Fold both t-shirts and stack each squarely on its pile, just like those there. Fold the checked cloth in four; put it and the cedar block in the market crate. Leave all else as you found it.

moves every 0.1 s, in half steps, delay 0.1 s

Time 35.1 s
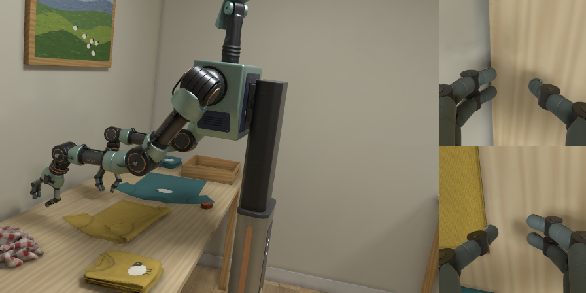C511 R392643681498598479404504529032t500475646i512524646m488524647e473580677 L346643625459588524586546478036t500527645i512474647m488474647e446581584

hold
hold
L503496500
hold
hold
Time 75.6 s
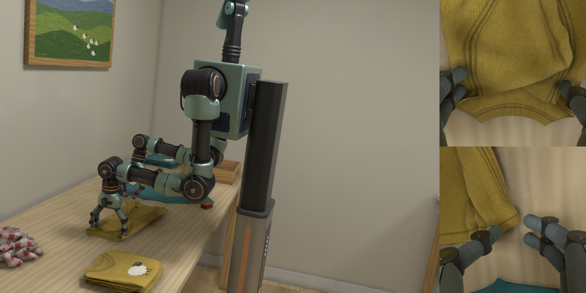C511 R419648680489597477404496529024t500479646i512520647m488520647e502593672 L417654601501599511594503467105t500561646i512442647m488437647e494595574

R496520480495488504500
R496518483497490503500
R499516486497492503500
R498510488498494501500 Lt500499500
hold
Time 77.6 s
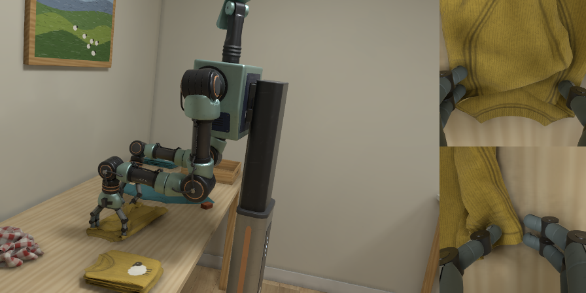C511 R417654675489596473402495521024t500479645i512520647m488519646e500593671 L418654601501599511594503467105t500561645i512441647m488437647e494595574

hold
R503504497t500502499i500498499m500501500
Rt500506498i500495498m500497499
R506504498t500512496i500491497m500492498
R509504498t500518493i500486496m500486496
R510504497t500521490i500483494m500482494
R510502497t500515493m500486495
R507502497t500511495i500490496m500489496
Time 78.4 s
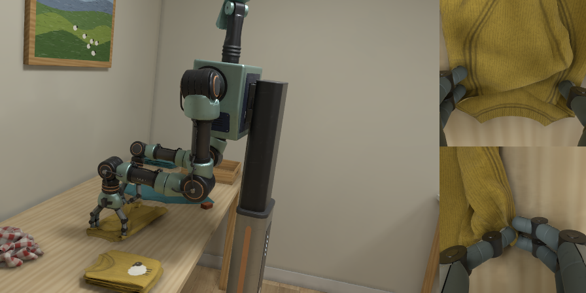C511 R418655675489596473402495521000t500495640i512507643m488509643e501593670 L417654601501599511594503467105t500562645i512441647m488437647e494595574

R507502497t500510496i500491497m500490497
R507504497t500512494i500489495m500487495
Rt500513493i500488495m500486495
R507506497t500514493i500487495
R510506497
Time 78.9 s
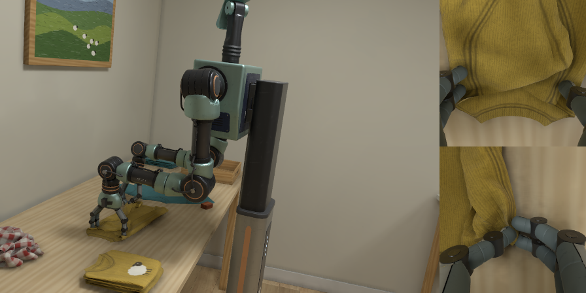C511 R419655675489596473402494521000t500496641i512507644m488509644e502593670 L417654601501599511594503467105t500562645i512441647m488437647e494595574

R512506496i500487494m500485494
Rt500515492i500486494m500484494
R507506497
Ri500486493
R506506498m500483493
Rt500516491i500485493
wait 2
R502496499499502498500
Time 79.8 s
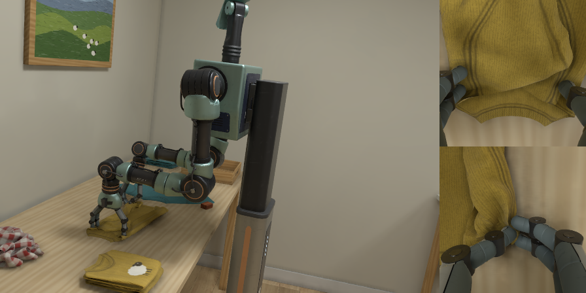C511 R419655675489596473402494521000t500496641i512506645m488509644e503594670 L417654601501599511594503467105t500562645i512441647m488437647e494595574

R501494502496504495500
R495486504493506495500
R488478507492506494500t500512494i500489495m500487495
R480476511497506493500t500506497i500494497m500492497
R476480515499506493500t500504499i500495498m500493498
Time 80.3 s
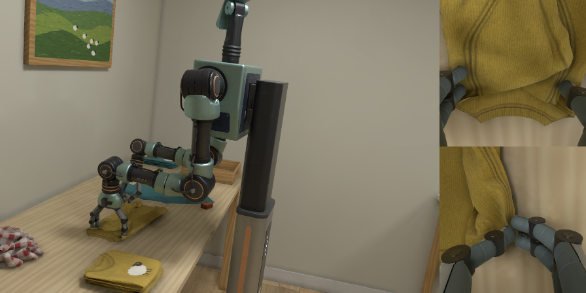C511 R417651676492595470403500526000t500495642i512506645m488508645e499593673 L417654602501599511594503467105t500562645i512441647m488437647e494595574

R474486513502502496500
R476490512504500499500t500505498
R492492506506500508500t500506498i500494498
R512492498505500516500m500492497
R529494494503498523500
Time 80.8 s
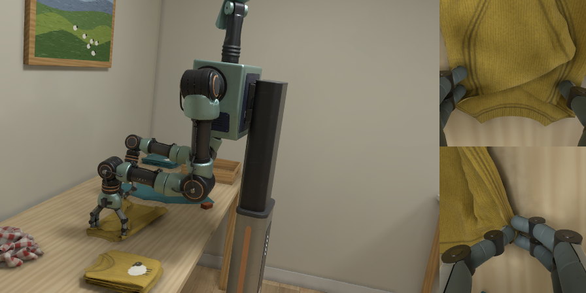C511 R413649679491596473404498527000t500495643i512506645m488508646e495591674 L417654602501599511594503467106t500562645i512441647m488437647e494595574

R538494493501498527500t500507497i500493497
R538498493500500528500
R538502493500500526500
R536504494502500524500
R535504492502498522500
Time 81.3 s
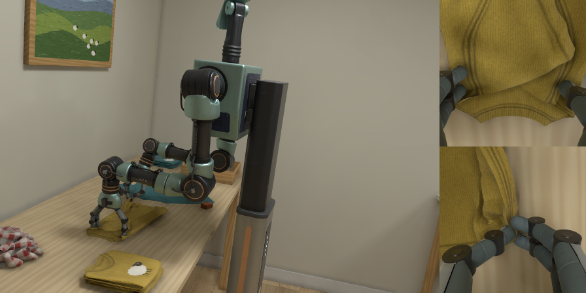C511 R422648677469592474406476526000t500495643i512506645m488508646e514595669 L418654601501599511594503467105t500561645i512441647m488437647e494595574

R535506492502498519500
R535506492502500519500
R536508494504500517500
R533510493504500517500
R531512493504500515500
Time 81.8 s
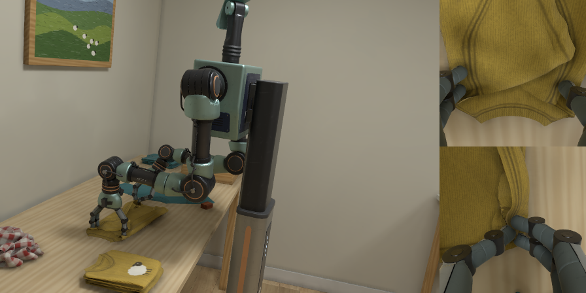C511 R431650675453585477412458524000t500495643i512506645m488508646e533594664 L418654601501599511594503467105t500561645i512441647m488437647e494595574

R529512494503500513500
R523508494503500510500
R517506496503500507500
R507504497501500504500
hold
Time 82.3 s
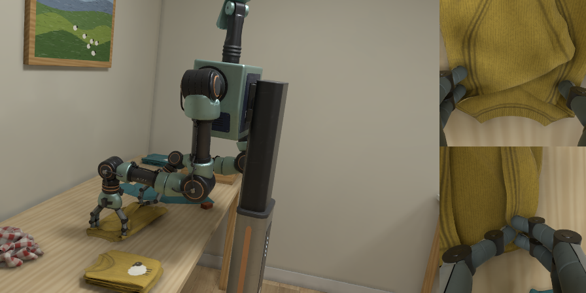C511 R435653674446582479416451523000t500495643i512506645m488508646e541592662 L418654601501599511594503467105t500561645i512441647m488437647e493595574

hold
hold
R503498500 L502498499
R504498499501500502500 Lt500500501m500499500
R507498499 L502496499t500501501i500498500
R509498498504502502500 L500492500t500503500i500496499
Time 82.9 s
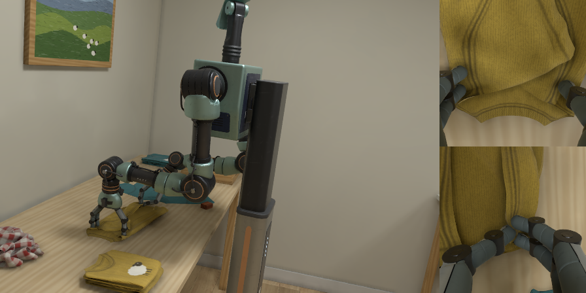C511 R436653674446581479416450523000t500495643i512506645m488508646e542592662 L418654601501599511594503467105t500561645i512441647m488437647e494595574

R510498497505502503500 L500490500t500504500i500495500m500499500
R510496497505502503500 L502488499t500502500i500497500m500501500
R507496499505502503500 L502486499i500499500m500501500
R504496499504502502500 L503486500t500496500i500503500m500503500
R502496499t500504498i500496498m500495497 L501488502t500495500i500501500m500501500
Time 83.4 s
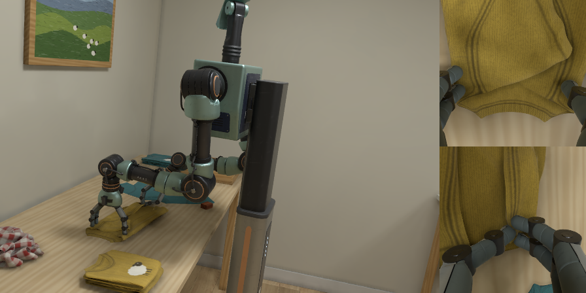C511 R437652674444581483418448522000t500495643i512506645m488508646e544590659 L417652601500599511594503467111t500565646i512437647m488437647e494595574

R498494501501502502500t500496501i500502500m500501500 L500490500t500489501i500505501m500506501
R497494503500500500500t500490502i500508501m500506500 L502490499501500502500t500497500i500504500m500504500
R498494501499500498500t500491502i500507501m500506501 L502490499t500498500m500503500
R497492503499500496500t500490502i500509501m500508501 L503490500t500490501i500510501m500509501
R497492503499500493500t500495501i500505501 L502488499t500499499i500503499m500503499
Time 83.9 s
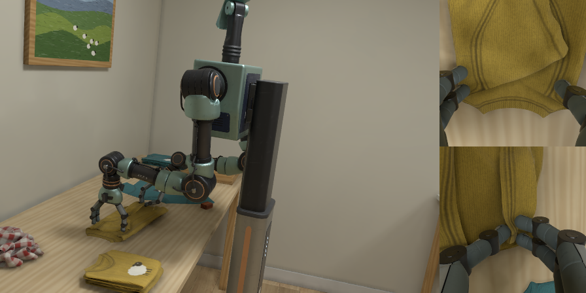C511 R437651674444581484418448523010t500486645i512513646m488513646e544590659 L417649601500599512594504467097t500557646i512443647m488443647e494595574

R497490503497500490500t500495500i500506500m500506500 L502486499t500500499i500502499m500502499
R498488501496500488500m500503500 L502484499499500498500t500502499i500502499m500502499
R498480504496500485500t500496500i500505500m500504500 L500480497t500499500i500504500m500504500
R498474504495500484500t500496500m500503500 L501476494499500498500t500496500i500505500m500505500
R498468507495500481500t500496500i500504500m500504500 L499474493499500498500t500495500i500505500m500505500
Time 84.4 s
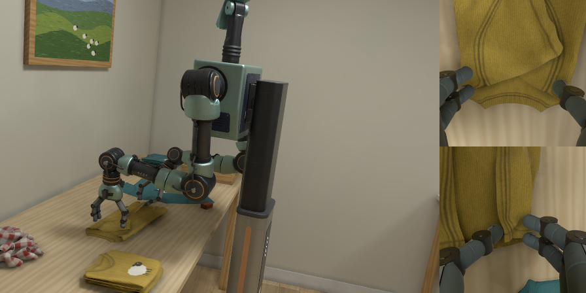C511 R436648675453586481413457524024t500479646i512520647m488520647e538592661 L417645601500599511594503467088t500554646i512449647m488449647e494595575

R501464507495500481500t500497500i500503500m500504500 L500472490i500505500m500505500
R499464506496500483500t500497500i500503500 L500472490499500498500i500505500m500505500
R501468504496500485500m500503500 L500476490t500498500i500504500m500504500
R500474503497500490500 L501480492499500498500t500497500
R503484503497500493500i500501500m500501500 L502486493499500498500t500496500
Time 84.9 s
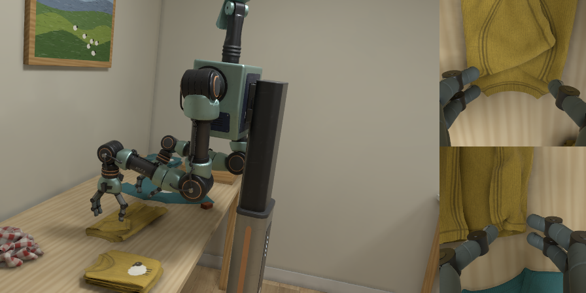C511 R436641676465591478408471526033t500475646i512524647m488524647e531594664 L417639599502599510594502467077t500549646i512456647m488455647e492595574

R501490502499500496500 Lt500496500m500501500
Lt500497500i500504500m500504500
Lt500492500i500508500m500508500
Lt500499500i500499500m500499500
R500500500 L500498500i500498500m500498500
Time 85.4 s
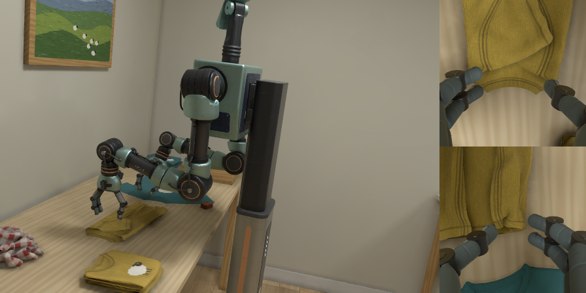C511 R436639677468592477407474526034t500474646i512525647m488525647e529595665 L417638598502599510594501467064t500541646i512461647m488461647e491595573

R491504502500498500500 L497496503
R479508506502496499500 L489494506503498500500t500500499i500499500m500499500
R465512511500494497500 L483492511t500499500i500501500m500501500
R452514513502494496500t500499500 L476488515504496502500i500501500m500501500
R436514513502492496500 L468484521504496502500t500496500i500503500m500503500
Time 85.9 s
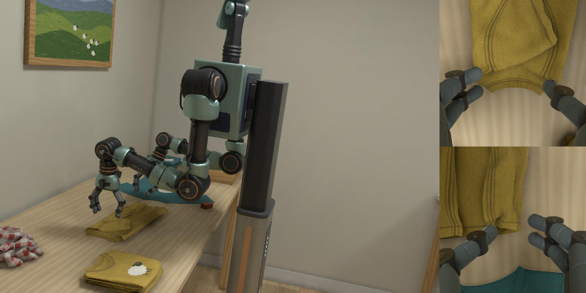C511 R430641678470592476406476523034t500474646i512525647m488525647e521595668 L414637600502599511595502468067t500543645i512458647m488458647e487595574

R425512512502490496500 L461480522507496502500i500503500m500503500
R416506511502488493500 L459478526507494502500t500494500i500505500m500505500
R412500509502486493500i500501500m500501500 L457476527507494502500t500497500i500503500m500503500
R409490505501486494500 L457472530508494501500t500496500i500503500m500503500
R410482501501486494500 L456470528508494501500t500492499i500507499m500507499
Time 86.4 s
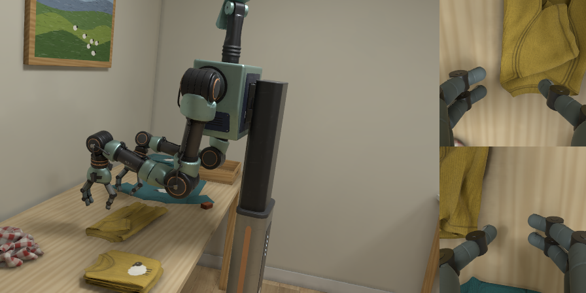C511 R410643681478594475403481513035t500473646i512525647m488526647e496592675 L403632607500599517596505473057t500537645i512463647m488463647e476594577

R411472495501486494500 L457468530510494502500t500498500i500502500m500502500
R419470489499486496500t500499500 L461470532508494501500t500494499i500505499m500505499
R425462478496484495500 L464468532508494501500t500502500i500501500m500501500
R428452468496484495500 L465464533508494501500t500501500i500500501m500500501
R433442459497482497500 L468464534510496500500t500501501i500501501m500501501
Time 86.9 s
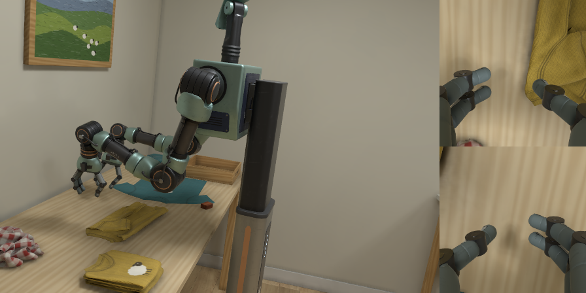C511 R388636679487595471401486499036t500473646i512526647m488526647e471579679 L392624615498597524597507479047t500532645i512468646m488468646e465591581

R441438453499482496500 L470464532510496500500t500498500i500503500m500503500
R451438449500480497500 L471464531510496500500t500496499i500504499
R460436448500480497500i500501500m500501500 L474462534508496501500t500497500i500503500m500503500
R470436447500480497500 L475462533508498501500t500496500i500504500m500504500
R474436449502480496500 L480464532507498499500t500499501i500502500m500502500
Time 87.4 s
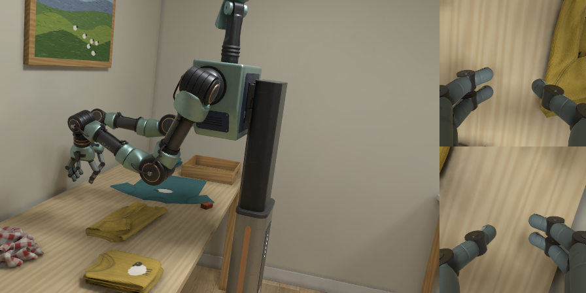C511 R375623668495595469402490484037t500472646i512526647m488526647e457565677 L385616623498595531598508482043t500530645i512471646m488470647e458588584

R481442451502482496500 L483468527507498499500t500497499i500503499m500503499
R487450459500484497500 L486474521507498499500t500500501i500501500m500501500
R495464468500488497500 L490480516
R499472480 L496484511503498500500t500501501
R504484489500496500500 L501490507
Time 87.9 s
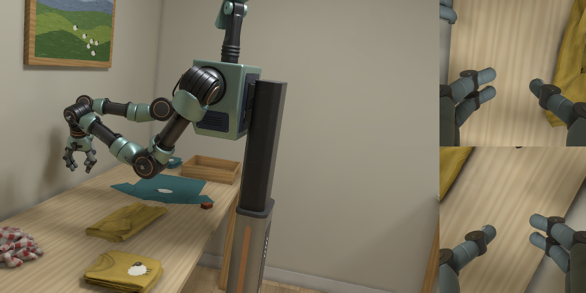C511 R369610656503595470405493469037t500472646i512527647m488527647e448549673 L380609630498593536598508484038t500528646i512473646m488473646e452584587

R505492496
hold
hold
hold
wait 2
R508498501
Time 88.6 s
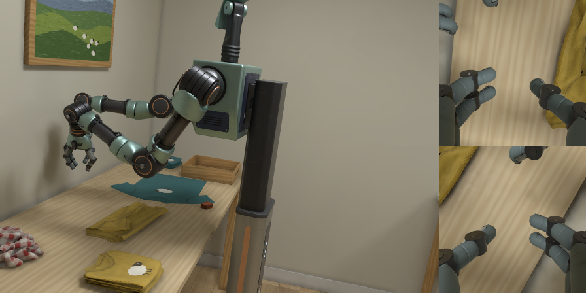C511 R369608655504595470406493468037t500472646i512527647m488527647e447547673 L380608631498593537599508485038t500528646i512473646m488473647e452584588

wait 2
R504496499
hold
B499499501
B498494505
B495488510
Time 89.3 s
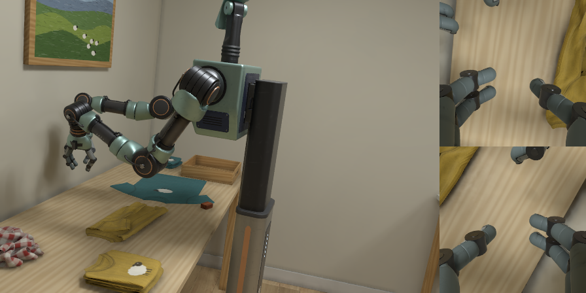C511 R369608655504595470406493468037t500472646i512527647m488527647e448548672 L380608631498593537599508485038t500528646i512473646m488473647e452584588

B492480516
B489474521
B488467526
L504496505 B486462531
B483455536
